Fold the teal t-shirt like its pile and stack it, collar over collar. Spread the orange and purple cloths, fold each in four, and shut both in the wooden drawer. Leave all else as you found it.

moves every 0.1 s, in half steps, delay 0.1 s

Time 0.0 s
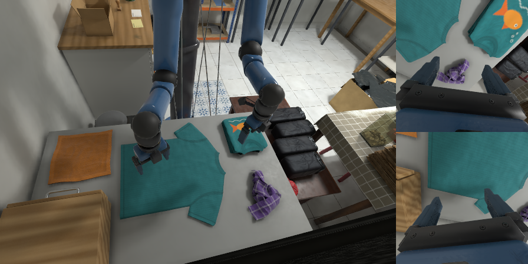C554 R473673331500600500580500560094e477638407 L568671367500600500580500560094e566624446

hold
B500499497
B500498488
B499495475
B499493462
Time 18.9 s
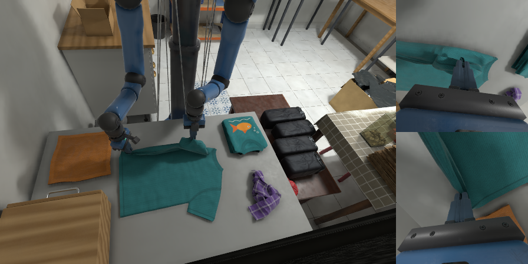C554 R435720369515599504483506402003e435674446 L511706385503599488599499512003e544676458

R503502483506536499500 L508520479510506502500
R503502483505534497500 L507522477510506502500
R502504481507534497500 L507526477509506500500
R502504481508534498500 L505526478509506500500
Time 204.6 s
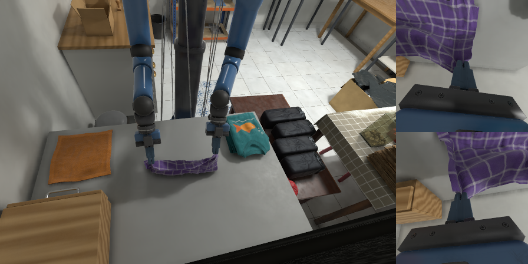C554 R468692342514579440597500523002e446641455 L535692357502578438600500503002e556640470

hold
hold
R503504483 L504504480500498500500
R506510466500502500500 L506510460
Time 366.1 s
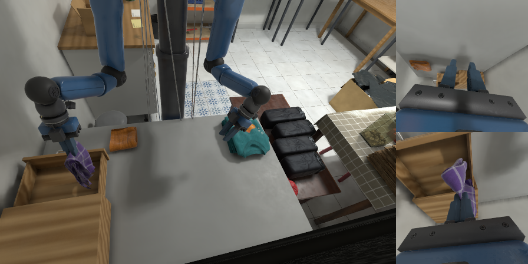C554 R406665332507595470598499522005e423646417 L542681370452582469535485408027e531648456

hold
hold
hold
hold
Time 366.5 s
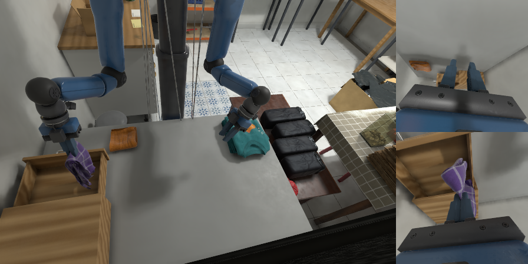C554 R406665332507595470598499522005e423647417 L542681371452582469535485408027e531649456

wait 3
R500510500507500501500
R501520497512500503500
R502522495515500504500
R504522494515500504500
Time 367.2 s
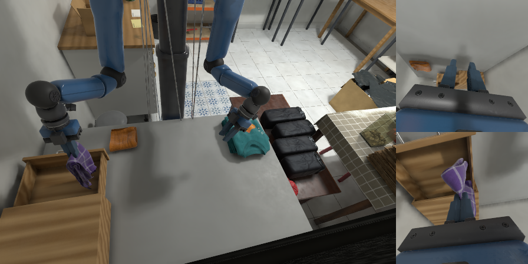C554 R406667332506596474598499521005e423647415 L542681371452582469535485408027e531649456

R504524494515500504500
R502522495514500502500
R503522496514500502500
R501520497513500505500
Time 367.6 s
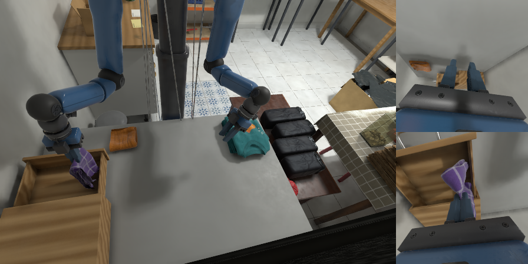C554 R407673331504599486598499521005e422646410 L542681370452582469535485408027e531649456

R501512497
hold
hold
hold
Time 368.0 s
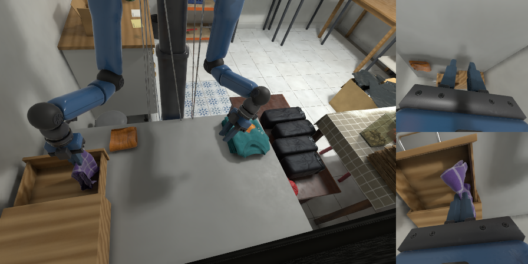C554 R407676330502600492598500521005e422645408 L542681370452582469535485408027e531649456

hold
hold
hold
R500506491502500499500
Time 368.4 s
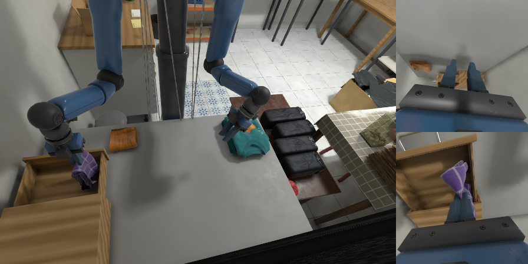C554 R407675330502600492598500521005e422645408 L542681371452582469535485408027e531649456

R503510483
R502512481503500501500
R498516486
R490520493502500499500
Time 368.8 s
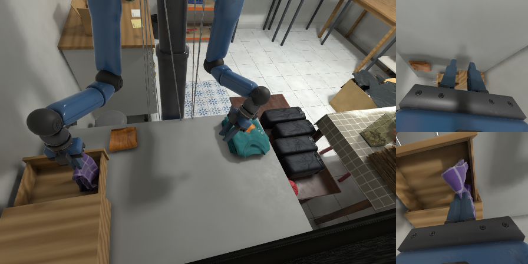C554 R407678327502600494598500521005e422644405 L542681370452582469535485408027e531649456

R484522499503500496500
R478526499503500496500
R473528499503500496500
R471530498505500496500
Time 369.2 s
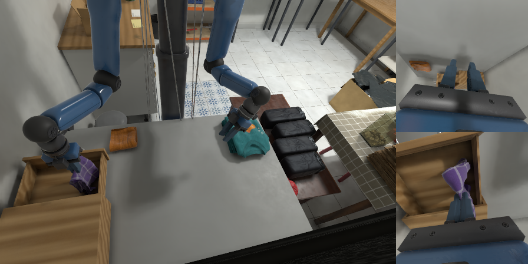C554 R403684326504600496598497521005e421643404 L542681371452582469535485408027e531649456

R468530497
R468530497503498496500
R471530498502498495500
R469530499502500495500
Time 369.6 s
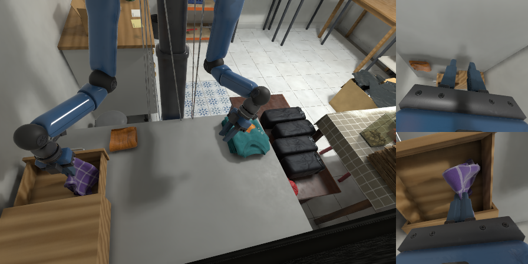C554 R396690325508600499597493522005e418642402 L542681370452582469535485408027e531649456

R467530500500500496500
R466530498500500496500
R466530498502500495500
R466530498502500495500
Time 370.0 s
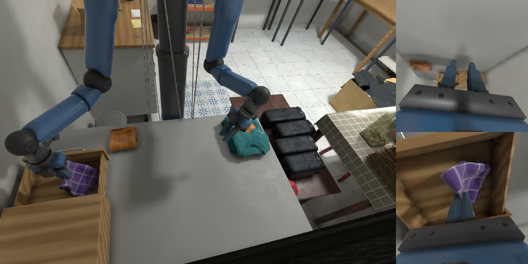C554 R389697325512599500597488521005e414640399 L542681371452582469535485408027e531649456

R466530498500500496500
R479518499
R494504501
hold
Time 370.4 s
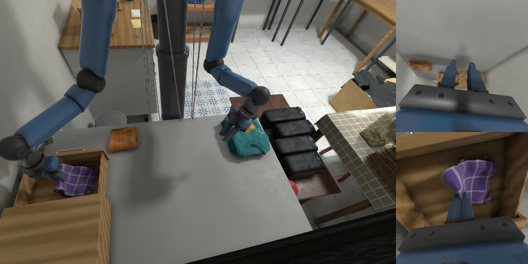C554 R383703325515599500597486521005e409638396 L542681370452582469535485408027e531649456

hold
hold
R484512499
R467526496499500498500
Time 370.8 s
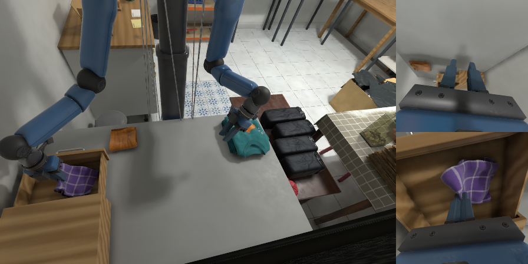C554 R383703325514599500597486521005e410638396 L542681371452582469535485408027e531649456

R464528495
R467524496499500498500
R470520496
R472520497497500499500
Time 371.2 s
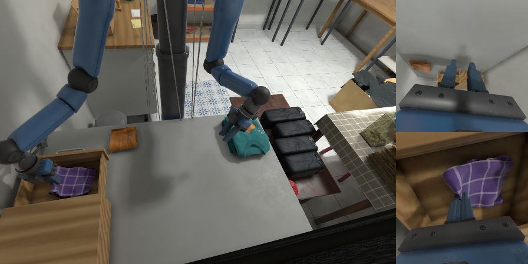C554 R376709324516599500596484521005e405634393 L542681370452582469535485408027e531649456

R474518497
R474516497498500501500
R477516498
R480514496498500501500
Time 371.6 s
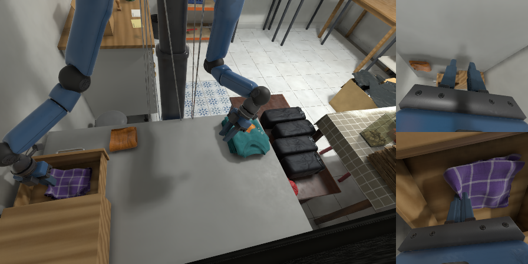C554 R370713323516599499596484521005e400631389 L542681371452582469535485408027e531649456

R481512498496500502500
R484508499
R491504500
hold
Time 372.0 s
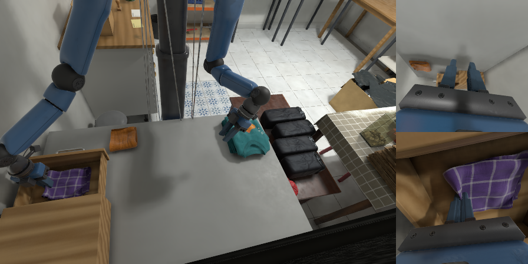C554 R366716322516599497596485522005e397628387 L542681370452582469535485408027e531649456

hold
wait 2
R500504500499500503500
R497508499500500504520
R496506500500500504500
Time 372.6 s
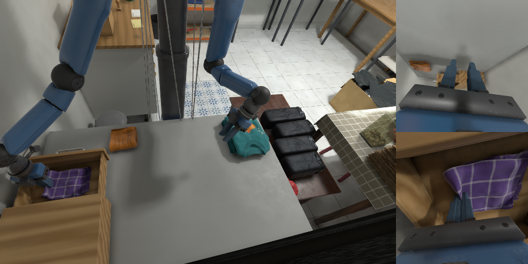C554 R366716322515599497597486522005e397628387 L542681370452582469535485408027e531649456

R498504501498500505500
R496502500498500505500
R495498498498500505500
R493498499499500507500
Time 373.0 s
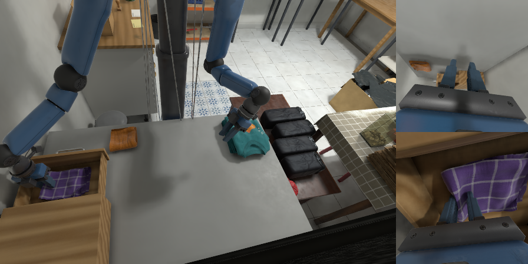C554 R365717322511599496597490522025e398629387 L542681370452582469535485408027e531649456

R490500498499500507500
R488498497499502507500
R485498496499502507500
R486496498499500507500
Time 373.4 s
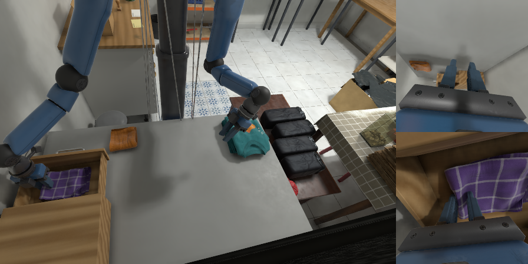C554 R363716321506600495598495521025e399629388 L542681371452582469535485408027e531649456

R488492499498498505500
R496482500497496504500
R501468502499492503500
R504452505501490502500
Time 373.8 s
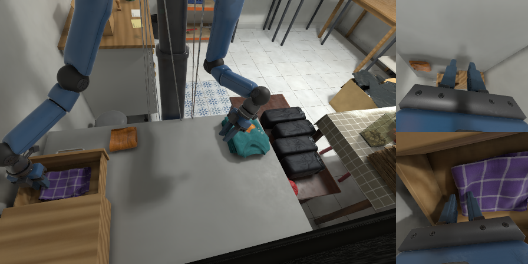C554 R361714321502600493597500523025e400631389 L542681370452582469535485408027e531649456

R506438504500490500503
R510432507500490500500
R511432508500490500500
R511446510500490500500
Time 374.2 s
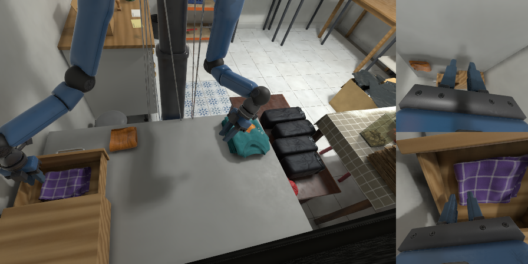C554 R362702322502600493595501530025e403634394 L542681371452582469535485408027e531649456

R514460511500488500503
R520474515501480502500
R532484521501470502500
R547492531501466502500
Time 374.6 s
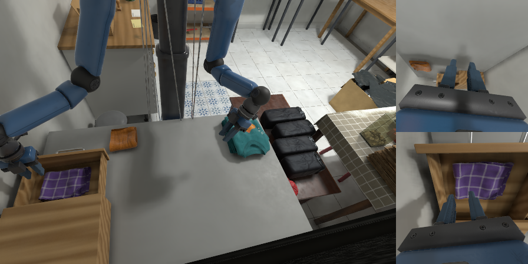C554 R365692325501600493592501540031e405637397 L542681371452582469535485408027e531649456

R560492538501468502505
R569492545501468502500
R578492550501466502500
R583494556501466502500
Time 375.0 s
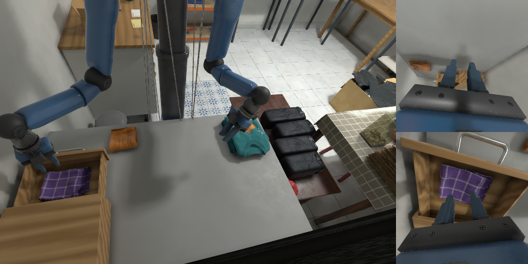C554 R378690333501600494578503562036e413643407 L542681370452582469535485408027e531649456

R584496558500468500504
R582496557502468499500
R576498555503466501500
R566500551501466502500
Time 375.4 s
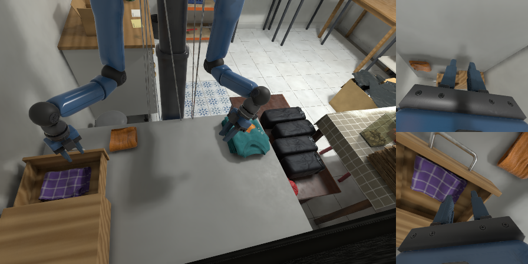C554 R396689345501600495560503580040e423648421 L542681371452582469535485408027e531649456

R558500548500468500504
R547502544503468501500
R539508541504470500500
R536514540506470499500
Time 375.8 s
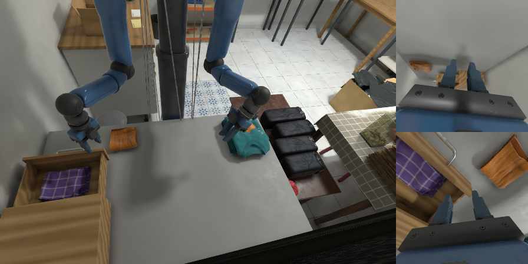C554 R409689356501600496538504593044e428650434 L542681371452582469535485408027e531649456

R535520541506470499504
R533528542504470500500
R530534541504468500500
R528538540504468500500
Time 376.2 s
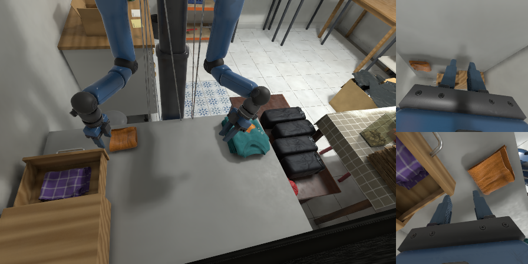C554 R417693365501600500515500599048e430650443 L542681370452582469535485408027e531649456

R526544541504470500503
R523548540504470500500
R520550537504470500500
R515552537505470502500
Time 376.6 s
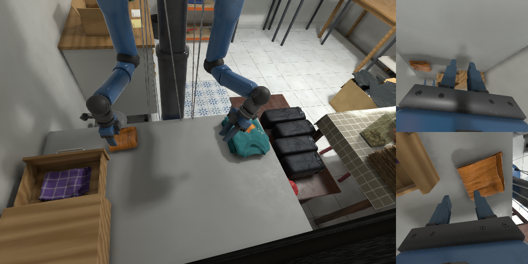C554 R423703374500600504491496600051e430649451 L542681371452582469535485408027e531649456

R511550537505472502500
R507532523504482500500
hold
hold
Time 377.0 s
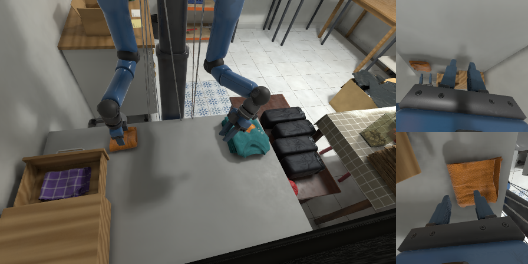C554 R425713381498600508472492596051e430648456 L542681371452582469535485408027e531649456

hold
hold
R500512500500500500504
R501524502500500500506
R500528504503500501500
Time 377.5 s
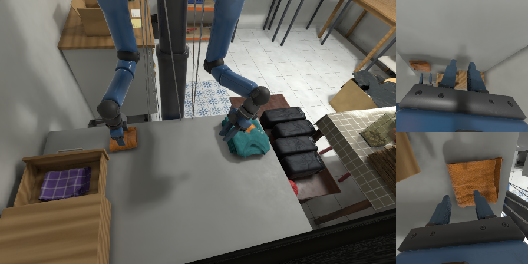C554 R425714381498600508472492596051e430648456 L542681371452582469535485408027e531649456

R500528504503500501508
R501526502503500501500
R501526502503500501500
R500526500
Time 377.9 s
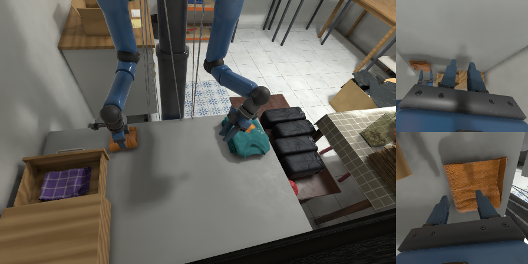C554 R425720382498599510472490595059e430648455 L542681371452582469535485408027e531649456

R500524500
R501522502
R501524502
R500524500
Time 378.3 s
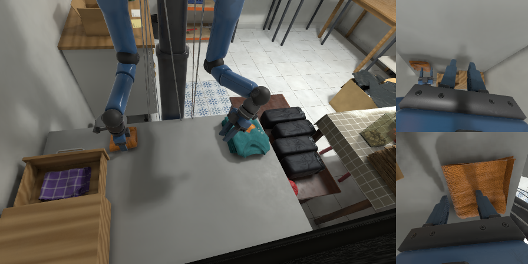C554 R425726382497599510472489595059e430648454 L542681371452582469535485408027e531649456

R500520500
R500512500
R500506500500500500500
hold
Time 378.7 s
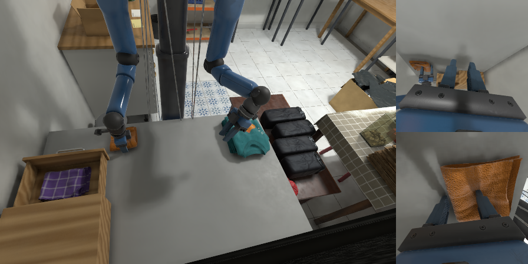C554 R425729382497599511472489595059e430648452 L542681371452582469535485408027e531649456

hold
R500504500503500501496
R500504500507500501500
R499504503507500501500
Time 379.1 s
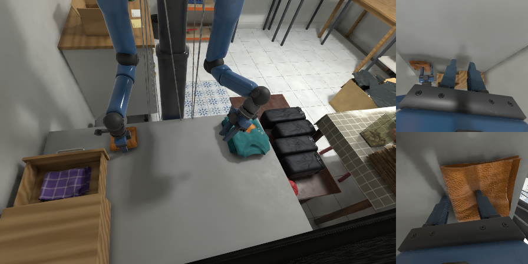C554 R425729382497599513472487595059e429649452 L542681371452582469535485408027e531649456

R498504505
R497502508503500501500
R497502508503500501496
R496504511503500501500
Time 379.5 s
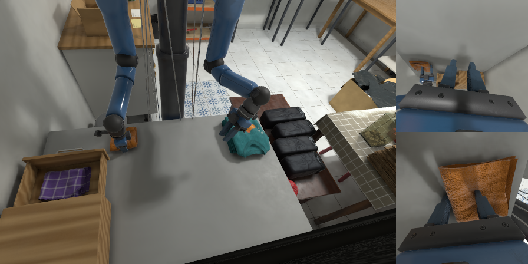C554 R425729383496598517472483595055e429649450 L542681371452582469535485408027e531649456

R496502511503500501496
R498502510505500502500
R497502508505500502496
R497502508
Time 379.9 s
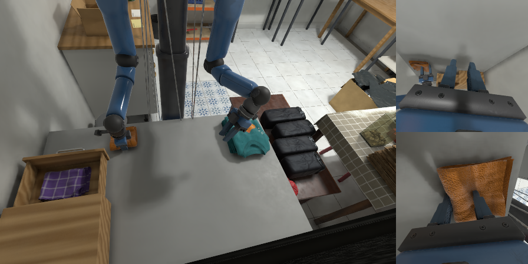C554 R425729385494598520473479594047e429649450 L542681371452582469535485408027e531649456

R497502508503500501496
R498502510504500500500
R497502508504500500496
R497502508504500500500
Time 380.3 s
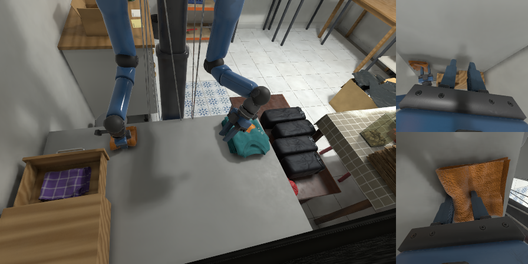C554 R424729386494597523473476593039e429649449 L542681371452582469535485408027e531649456

R497502508504500503496
R496502511504500503500
R496502511504500500496
hold
